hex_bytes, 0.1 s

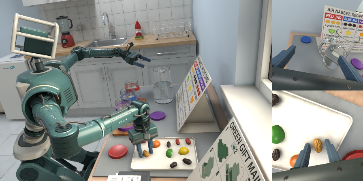R -37 609 755, 0 100 0, -91 0 -40, 37. L 12 420 1423, 86 36 -37, -39 0 -92, 110. Base. Camera 637, -5 39 92, 99 12 0

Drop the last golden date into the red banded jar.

8017FB7FF800800800B0980080080080080080000B800800800
